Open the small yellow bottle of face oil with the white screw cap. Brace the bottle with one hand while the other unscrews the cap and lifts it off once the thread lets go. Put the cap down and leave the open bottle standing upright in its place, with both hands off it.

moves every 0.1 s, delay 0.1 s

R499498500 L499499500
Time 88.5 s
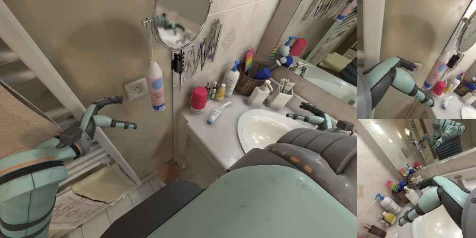C555 R604600330445529578583510555081t513490603i520589604m505590605e578602218 L466576307578541547552501414081t513510603i518411604m503411605e414614226

hold
Ri501500500
Rm501500500
Ri502500500m502500500
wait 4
R500499500499499500500i500499500
R500498501495493500500t500506501i500491501m500494500
R500498502489486500500t500511501i500486501m500488500
R499498504485480500500t500512501i500487500m500488500e548467508
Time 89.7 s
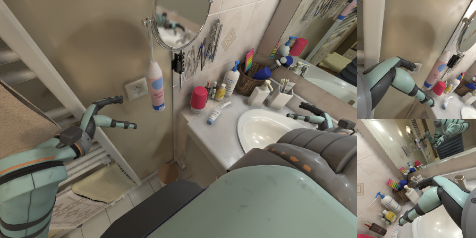C555 R604600330439533572579513560079t513493604i520583605m505586605e587596218 L466576307578541547551501414081t513510603i518411604m503411605e414614226

R497499506484475500500t500512500i500488500m500488500e545476522
R495500509487472498500t500511500i500488500m500488500e535491534
R492501513492471497500t500512500i500495500m500488500e530495539 L499499500
R487503518500470495500t500505500i500495500m500495500e524498540
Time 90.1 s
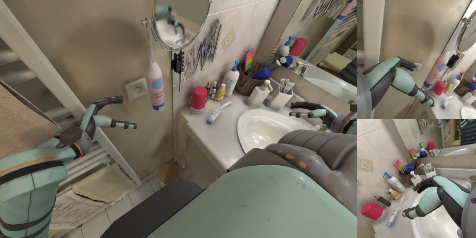C555 R602601332419546535551527582048t513508605i520567605m505570605e603590232 L466576307578541547552502414081t513510603i518411604m503411605e414614226

R484505521507471493500t500504500m500495500e515506542
R481507524512473492500t500503500e506514543
R478509527515475490500t500507499i500497499m500495499e501516543
R476511530516477487500t500501500i500499500m500499500e499513542
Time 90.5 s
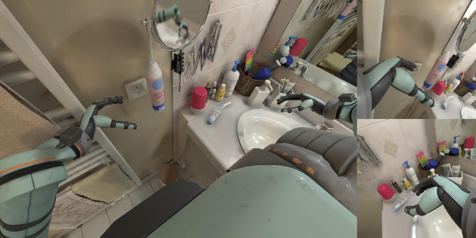C555 R594604341416553504512512598037t513514605i520564605m505564605e607594250 L466576307578541547552501414081t513510603i518411604m503411605e414614226

R475513533517479485500t500501500
R473513535517480483500t500499500i500501500
R472513537516481481500i500501500m500501500
R473512538515482479500
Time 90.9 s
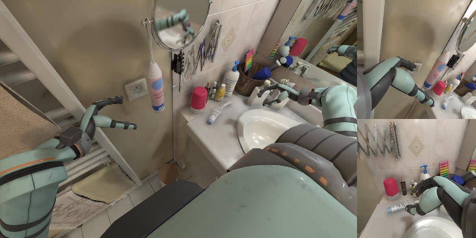C555 R584612356431572494479488597035t513516604i520563605m505563605e604600270 L466577307578541547552501414081t513510603i518411604m503411605e414614226

R473510540514483477500
R473509541512485475500e486502546
R474508541511486475500e484499546
R475508540508488475500e484494544
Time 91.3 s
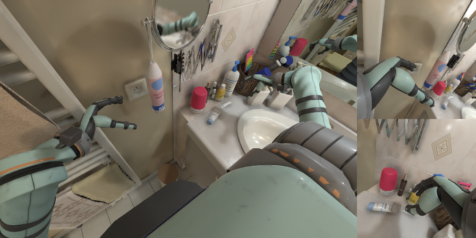C555 R573618374462593496449483584036t513515604i520564605m505564605e598600290 L466576307578541547552501414081t513510603i518411604m503411605e414614226

R476508537505490476500e483491541
R480507529503493479500e485492534
R485504521502496484500
R492501510502498491500
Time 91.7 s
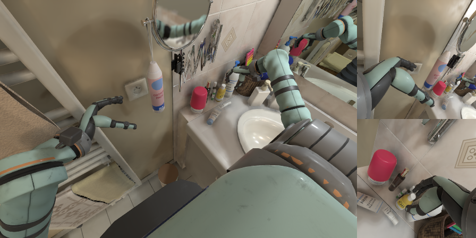C555 R565622390495600499434498575036t513515604i520564605m505564605e592596306 L466576307578541547552501414081t513510603i518411604m503411605e414614225

hold
hold
hold
hold
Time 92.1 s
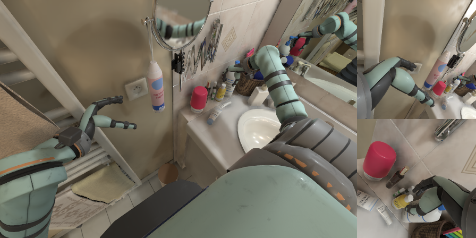C555 R564622391501600500433500574036t513515604i520564605m505564605e592596306 L466576307578541547552501414081t513510603i518411604m503411605e414614226

hold
R499497499
R499497498
R499497497
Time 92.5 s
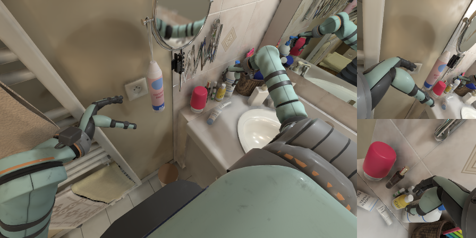C555 R563622391500600500433500574036t513515604i520564605m505564605e592596306 L466576307578541547551501414081t513510603i518411604m503411605e414614225

hold
hold
hold
R497503506t500504500i500496500m500496500
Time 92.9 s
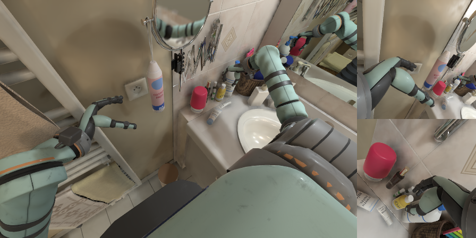C555 R563622391500600500433500574036t513515604i520564605m505564605e592596306 L466576307578541547551501414081t513510603i518411604m503411605e414614226

R496508513t500508499m500496499
R496511514499500500500t500501500i500499500m500498500
R496513511t500506499i500497499m500497499
R497513506t501516496i499492498m500492498
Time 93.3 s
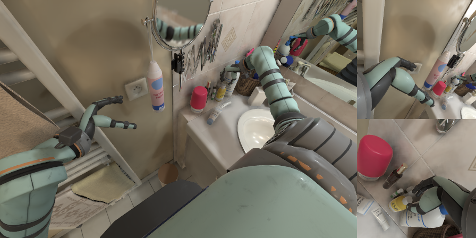C555 R562627397500600499433501574028t513520604i520560605m505560605e587596311 L466576307578541547552501414081t513510603i518411604m503411605e414614225

R499512501501500500500t500502500i500498500m500499500
R500510499t500494501i500502501m500502501
R500509498
R500512498500500500500t499490503
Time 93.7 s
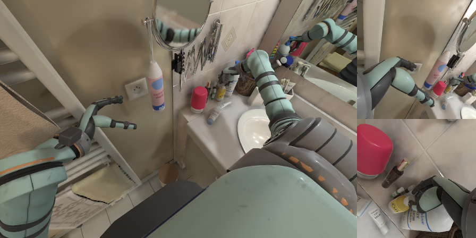C555 R561631399500600500433500574019t513527602i520559605m505559605e585597312 L466576307578541548552502414081t513510603i518411604m503411605e414614226

R500514499t500488503
R501515499t501486503
Rt502484503
Rt502483504
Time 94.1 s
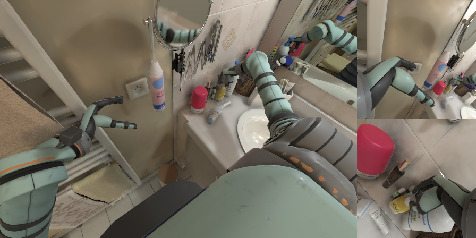C555 R562634399501600500433501574027t512520604i520559605m505559605e585598312 L466576308578541548552502414081t513510603i518411604m503411605e415614227

Rt501494502
Rt500504500
Rt500507499
R499494496
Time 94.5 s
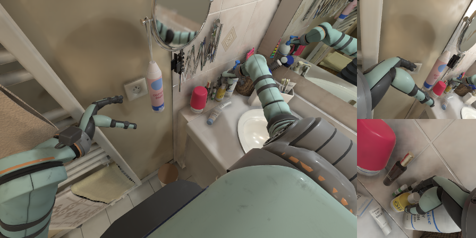C555 R561635398500600500433500574030t513516605i520559605m505559605e584599310 L466576307578541547551501414081t513510603i518411604m503411605e414614225

R499495497
R500496498 L500499500
hold
hold
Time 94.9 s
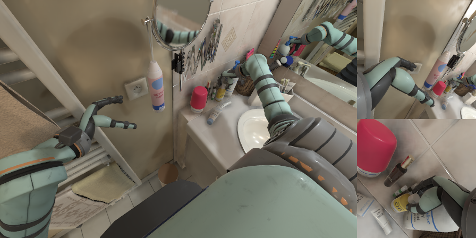C555 R561635397500600500433500574028t513519605i520559605m505559605e585599310 L466576307578541547551501414081t513510603i518411604m503411605e414614226

R500497498
hold
R499498498t500504500i500496500m500497500 Lt500497501i500503501m500504500
R499500499t500505500i500495500m500495500 Lt500491501i500509501m500509500
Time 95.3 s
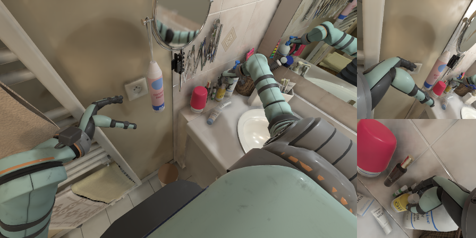C555 R561634397500600500433500574027t513519605i520559605m505559605e585599310 L466576307578541547551501414081t513510603i518412604m503411605e414614226

R500500500 Lt500488501i500511501m500512500
R500499500t500505500i500495500m500495500 Li500509500m500506500
R500499499i500495500m500495500 Lt500496500i500501500m500501500
Rt499504500i500495500m500495500 Li500501500m500503500
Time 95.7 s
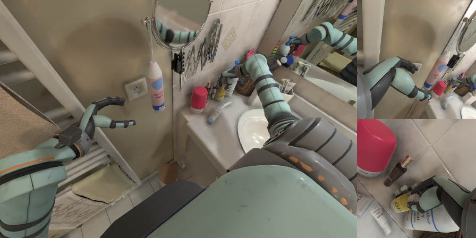C555 R561635398500600500433500574016t513524605i520553605m505553605e585599310 L466576307578541547552501414064t513498605i518423606m503421605e414614226

Rt500502500i500499500m500499500 Lt500498500i500501500m500501500
Rt500508498i500498499m500498499 Lt500492500i500505500m500503500
Rt501513496i499496498m500496497 Lt500498500i500502500m500503500
Rt501514495i499494498m500494497 Lt500498500i500501500m500502500
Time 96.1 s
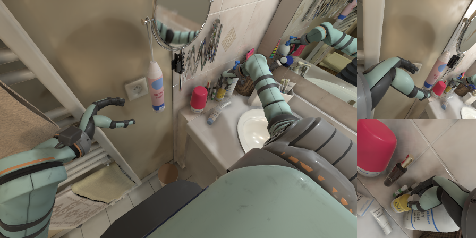C555 R561635398500600500433500574013t513526605i520551605m505553605e585599310 L466576307578541547552501414056t513494605i518426606m504424605e414614226

Rt501514496i499493498m500492497 Lt500502500m500502500
Rt501513496 Lm500501500
R500495498
R501487496
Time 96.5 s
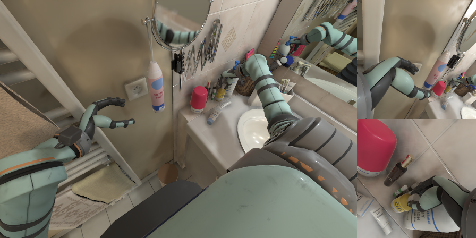C555 R561635397500600500433500574012t513527604i520551605m506552605e585599310 L466576307578541547551501414057t513495605i518425606m504425605e414614226

R502480491
R504476479e514500485
R506477466
R506479457
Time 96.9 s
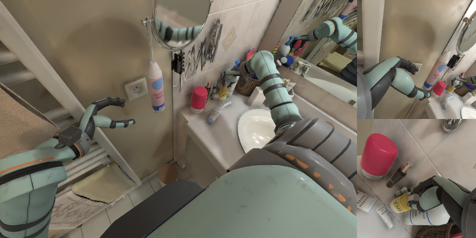C555 R563626389500600500433500574012t513527604i520551605m506552605e592598303 L466576307578541547551501414057t513495605i518425606m504425605e414614225

R501481453499501500500 L501503498
R488485455498503500500 L503516499501501503500
R475489459498504500500e510502477 L506530501502503505500
R466493463497505500500e503504485 L508541501502505505500
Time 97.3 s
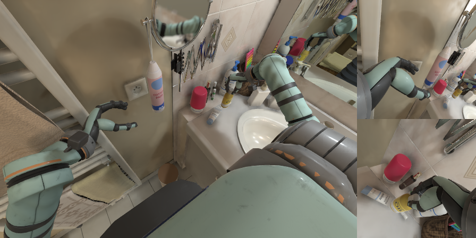C555 R558620370501600499436501577012t513527604i520551605m506552605e600598290 L468584308577544546550505413057t513495605i518425606m504425605e415616221

R461496466496507500500e501503493 L508546500503506505500
R460500467496507499500e499503497 L509548501503507504500
R460502467496507499500e496505499 L509549501503508502500
R461505466496508500500e493506500 L509549501503508498500
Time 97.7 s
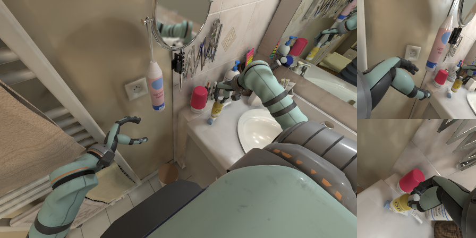C555 R542620355502600494445507583012t513527604i520551605m506552605e599600288 L472606308579546540539511409057t513495605i518425606m504425605e414619210

R463508465496508499500e491509501 L509550500502507495500
R465512465496508499500e487513501 L510549499500508493500
R467516466496509499500e483516499 L513548499498508491500
R469520466496509499500e480519495 L516547500495508490500
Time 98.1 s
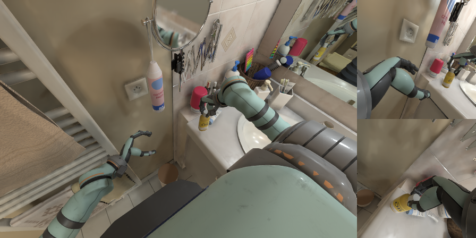C555 R526627340503599488456512589012t514527604i520551605m506552605e594606288 L478628308588537530529508405057t513495605i518425606m504425605e411617209

R472524466496509498500e478521489 L518546500493509491500
R476528467496509498500 L520545501492509492500
R479531469496508498500 L521545502491508494500
R484536470496508498500 L521545502491507497500
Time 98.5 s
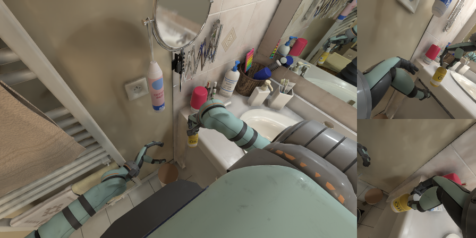C555 R515640326504598482469519593012t514527604i520551605m506552605e584615281 L488650309595528514517494402057t513495605i518425606m504425605e407609227

R488538472496509498500 L521544501490507499500
R491538474497508498500 L521543500490508500500
R493536477497507498500 L518539499491507502500
R496529482497506498500e496503489 L514531498491506503500
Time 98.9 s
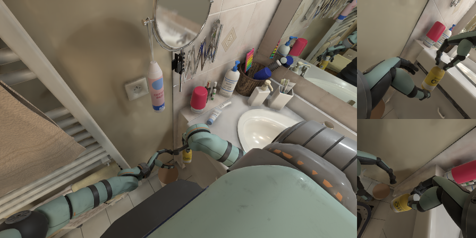C555 R511657314505597476482525595012t514527604i520551605m506552605e579619270 L496669309596528500506480402057t513495605i518425606m504425605e419604246

R498520487499504498500 L510521498493505502500
R499509493 L505509499
hold
L500499499500500501500
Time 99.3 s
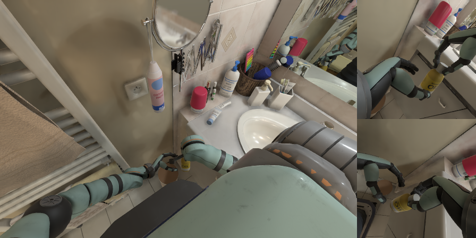C555 R510663311506597475486526596012t514527604i520551605m506552605e579619269 L499675308596529494502474403057t513495605i518425606m504425605e427604251

hold
hold
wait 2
R500499500 L499498498
R500501501 L499497498
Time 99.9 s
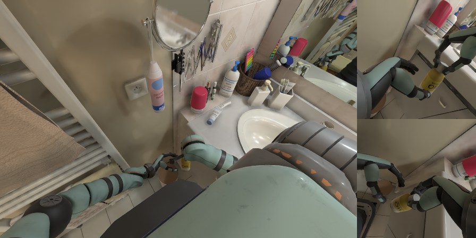C555 R510663311506597475486526596012t514527604i520551605m506552605e579619269 L499675308595530494502474403057t513495605i518425606m504425605e426603251

R500501501 L500497498
hold
hold
R500498499 L505500499500499500500m500502500
